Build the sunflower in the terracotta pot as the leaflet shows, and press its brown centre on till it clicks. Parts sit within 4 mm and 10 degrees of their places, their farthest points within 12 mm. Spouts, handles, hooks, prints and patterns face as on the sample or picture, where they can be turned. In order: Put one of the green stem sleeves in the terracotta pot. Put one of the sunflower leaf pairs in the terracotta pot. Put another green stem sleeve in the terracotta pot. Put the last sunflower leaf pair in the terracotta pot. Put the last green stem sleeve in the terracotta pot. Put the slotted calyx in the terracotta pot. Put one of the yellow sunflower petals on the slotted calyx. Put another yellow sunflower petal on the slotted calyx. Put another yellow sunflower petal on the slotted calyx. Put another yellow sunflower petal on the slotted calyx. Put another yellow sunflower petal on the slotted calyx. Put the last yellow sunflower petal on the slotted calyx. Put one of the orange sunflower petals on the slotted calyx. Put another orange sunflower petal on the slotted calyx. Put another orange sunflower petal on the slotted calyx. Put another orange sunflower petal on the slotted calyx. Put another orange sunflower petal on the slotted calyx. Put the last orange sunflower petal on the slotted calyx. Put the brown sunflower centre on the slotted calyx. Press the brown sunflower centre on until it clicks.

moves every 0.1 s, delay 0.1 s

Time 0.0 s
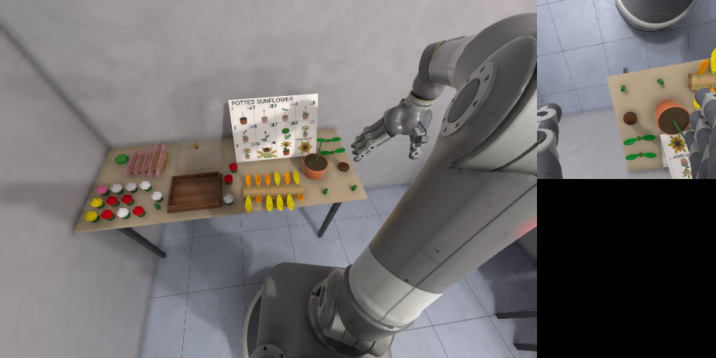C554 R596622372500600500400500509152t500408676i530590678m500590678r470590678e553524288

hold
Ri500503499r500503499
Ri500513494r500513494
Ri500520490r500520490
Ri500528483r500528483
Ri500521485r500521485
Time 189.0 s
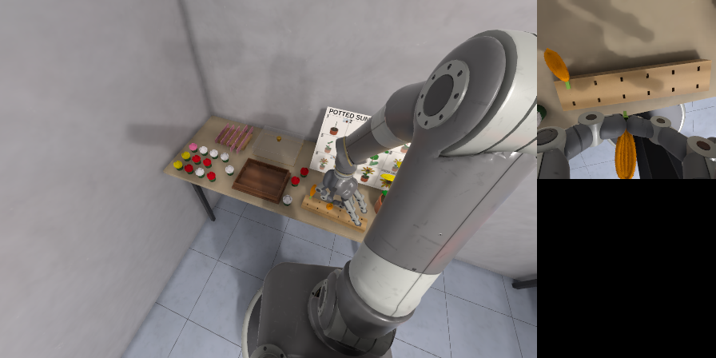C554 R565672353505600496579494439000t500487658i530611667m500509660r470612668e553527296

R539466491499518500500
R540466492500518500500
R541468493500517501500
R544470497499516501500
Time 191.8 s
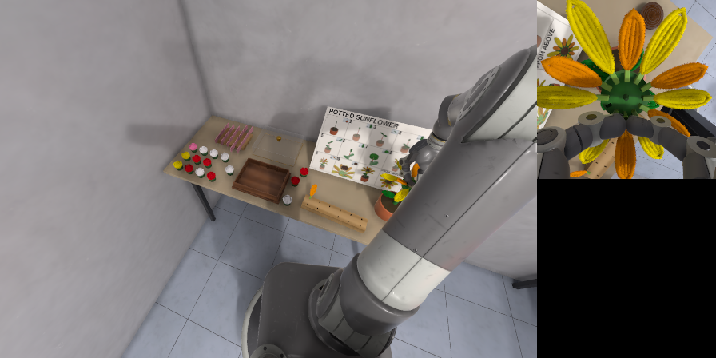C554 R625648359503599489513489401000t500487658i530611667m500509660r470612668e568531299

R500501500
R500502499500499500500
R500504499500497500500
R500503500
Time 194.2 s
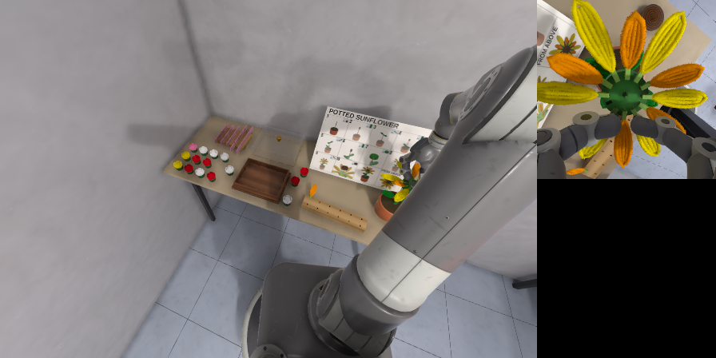C554 R624645359503599490515489402009t500482658i530611667m500514660r470612667e568531298

R462478508500490500500i500510493r500509493
R453486508500487501500i500508494
R448497508500485501500i500505495r500505495
R447507507500484501500r500504496
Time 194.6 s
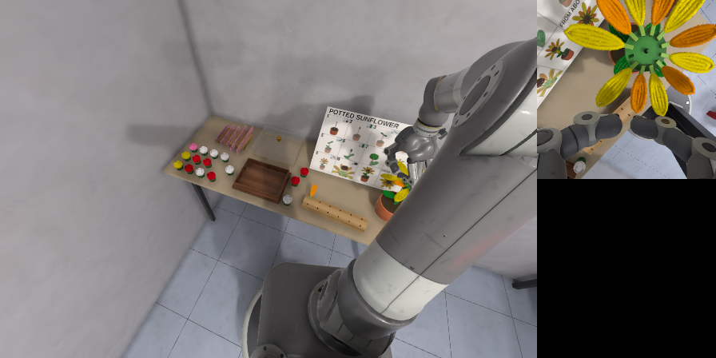C554 R607637362504599491532490406008t500483658i530623659m500514660r470621660e560527292

R449515506500483501500i500502498
R452521505501482501500i500503497
R453527505501483501500i500503497
R455530506500483501500i500505496
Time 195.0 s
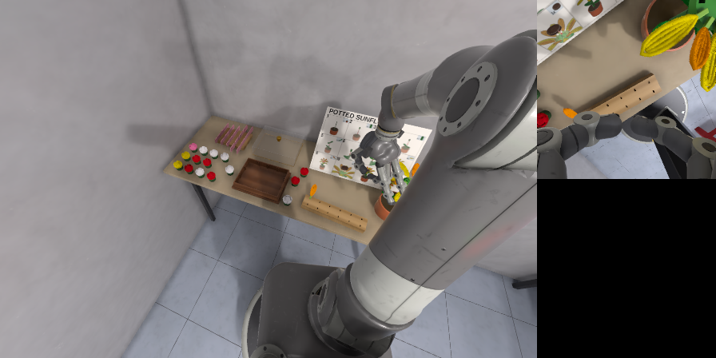C554 R585645365506600493555491417008t500483658i530620661m500514660r470620661e554525289

R457532507500483501500i500503497
R458533506501484501500e500505516
R459534506501485501500i500505496
R461536506501485501500i500503497
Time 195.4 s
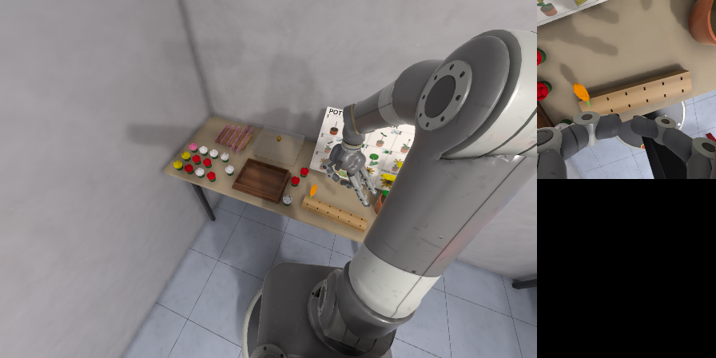C554 R565660367507600494574491434008t500483658i530619662m500514660r470620661e552527295

R463538507500485501500
R466538506500485501500i500505496
R473536505501487501500i500505496
R484529502501492501500
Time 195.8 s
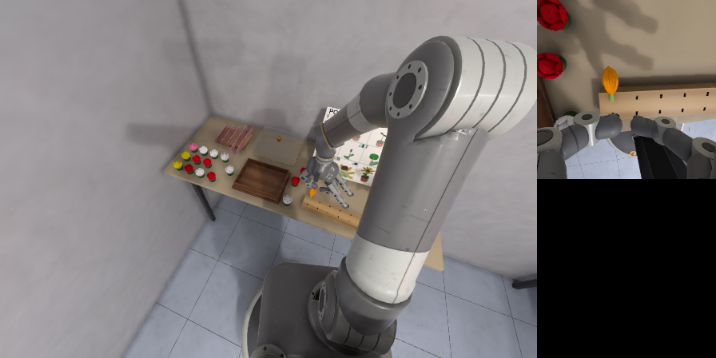C554 R550676370507600496588492453008t500483658i530620661m500514660r470620661e551532307

R493519501501496501500i500503497
R498508500
hold
R500499500500500500500
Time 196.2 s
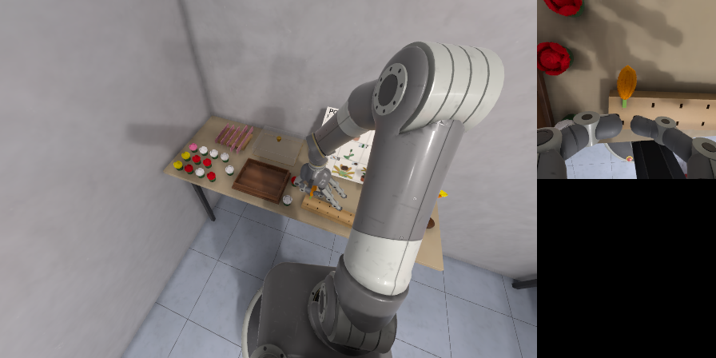C554 R546684370506600497590493458008t500483658i530624657m500515660r470620661e550535314

hold
hold
R501508500
R502516501500501499500
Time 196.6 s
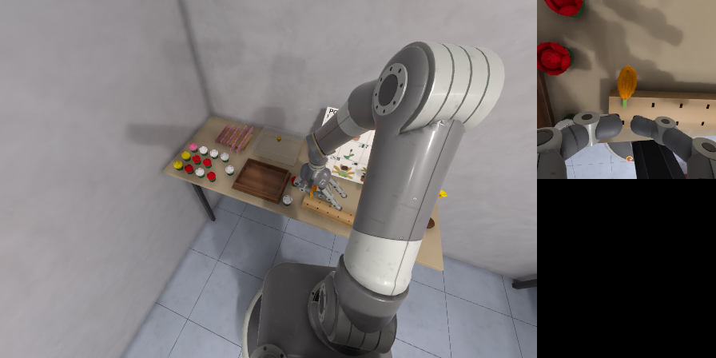C554 R546684371506600497590493458008t500483658i530625657m500514660r470620661e550535314

R501519501
R500517500
R500513500
R500509500
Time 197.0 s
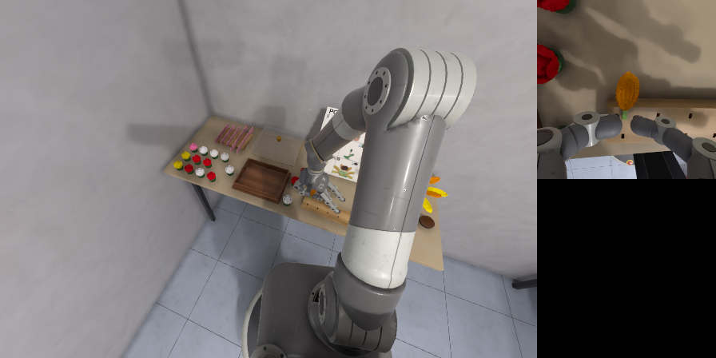C554 R547692371507600496590492457008t500483658i530625657m500515660r470620661e550539320

R500504500
R500501499
hold
hold
R500501500t500504500m500496500
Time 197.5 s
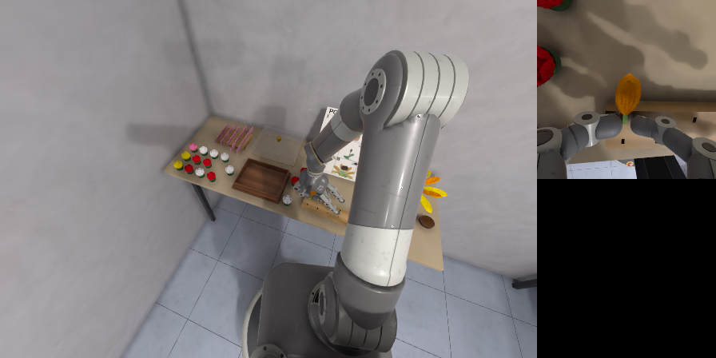C554 R547693371507600497590492457008t500483658i530625657m500514660r470620661e549540321

Rt500505500m500495500
R500501500m500495500
Rt500504500m500495500
R500501500t500499500m500499499
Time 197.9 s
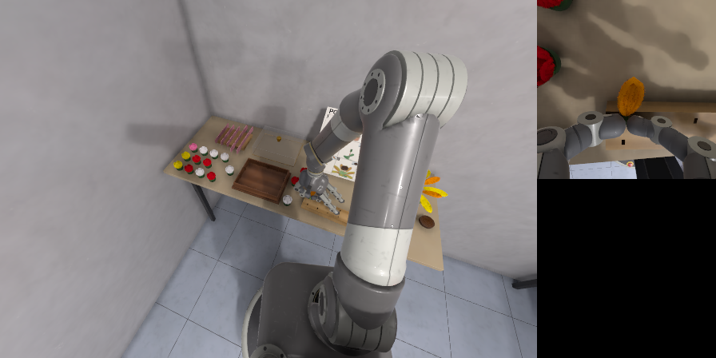C554 R547694371507600497590492457000t500487658i530625657m500510660r470620661e549541322

Rt500500499i500496504m500497498r500502498
Ri500493506r500499500
R500500500t500502499i500493506r500499501
R500492500r500499500e505496493
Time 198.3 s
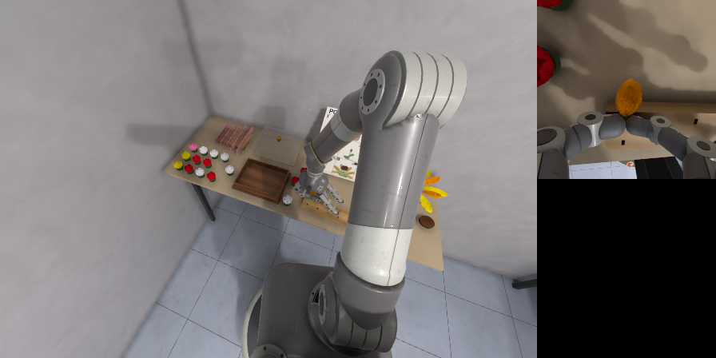C554 R547694371507600497590492457000t500486657i530622660m500509660r470618663e549541322

R501482500i500495503
R505472498500497500500i500496503
R509465497500493501500i500495503r500495503
R517458496500489501500
